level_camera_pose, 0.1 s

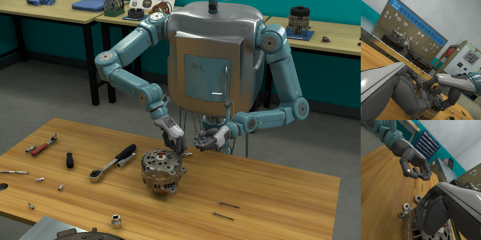R -29 826 1260, 0 100 0, 70 0 -72, 5, tips 18 33 106, 18 62 108, 6 44 74. L 36 787 1262, -98 17 0, 0 0 100, 9, tips 17 -30 106, 18 -64 108, 7 -43 75. Base. Camera 958, -1 48 87, 100 1 0
R493707565500600500570500428005t500500500i500500500m500500500 L509697566402517500500500600009t500500500i500500500m500500500 B500500500

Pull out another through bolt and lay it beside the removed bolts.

Rt500499500 L509697566402518500500500600009
